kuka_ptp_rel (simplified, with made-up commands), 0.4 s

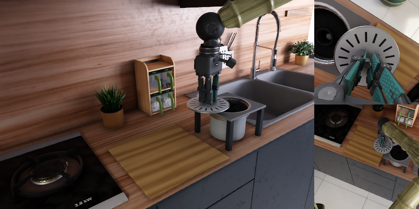R joints 138 32 35 98 -51 -66 40, 771 -229 196, 0 1 -100, 5 100 1, 14. Torso joints 639. Camera 370 449 507, 63 -67 -39, -74 -67 -6

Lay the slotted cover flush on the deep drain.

PTP_REL {A1 2.34, A2 7.06, A3 -4.35, A4 0.99, A5 -3.21, A6 -0.96, A7 -5.29}
GRIP(0.4)
